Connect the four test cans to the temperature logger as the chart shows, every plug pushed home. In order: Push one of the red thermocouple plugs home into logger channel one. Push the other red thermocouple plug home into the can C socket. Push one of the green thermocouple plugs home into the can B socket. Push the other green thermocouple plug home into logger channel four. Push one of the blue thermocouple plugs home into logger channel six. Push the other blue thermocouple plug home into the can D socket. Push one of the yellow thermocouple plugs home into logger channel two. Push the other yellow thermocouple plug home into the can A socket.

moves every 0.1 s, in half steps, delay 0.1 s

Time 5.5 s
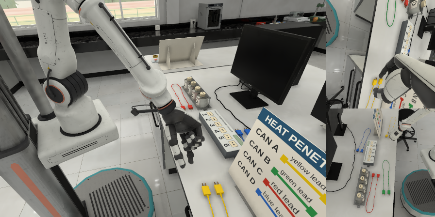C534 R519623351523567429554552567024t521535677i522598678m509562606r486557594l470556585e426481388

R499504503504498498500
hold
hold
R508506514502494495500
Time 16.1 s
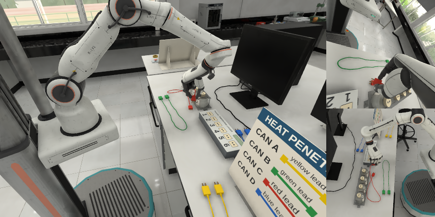C534 R540617452521595524412507548007t523548677i522588678m510564589r486561579l469560572e468504406

R528484459546536484500
R522488464543536483500
R518490470542536482500
R515492474537540480500
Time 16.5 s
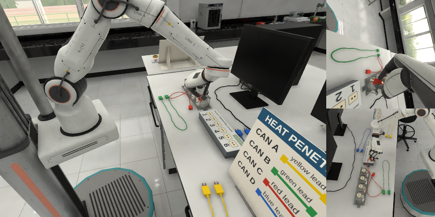C534 R547613446543578545430498571007t523548677i522588678m510564589r486561579l469560572e463499394

R513494475530542478500
R510494478525542476500
R509496481519542474500
R510502483512540473500
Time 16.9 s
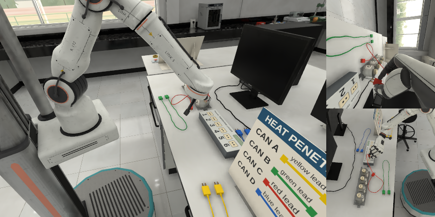C534 R552611441569560540455492589007t523547677i522588678m510564589r486561579l469560572e457494390

R510506487504536474500
R507516491499530477500
R504528494495524483500
R503538497495514489500
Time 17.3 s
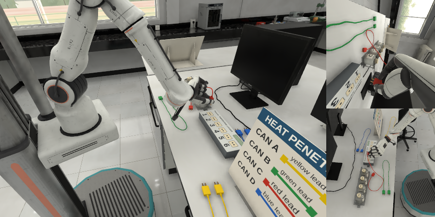C534 R555614437586547521477498597007t523547677i522588678m510564589r486561579l469560572e455493392

R500540500498506495500
R499530503t502514496i502487496
R499518503t501510498i501491498
R498508501t501508498i501493498
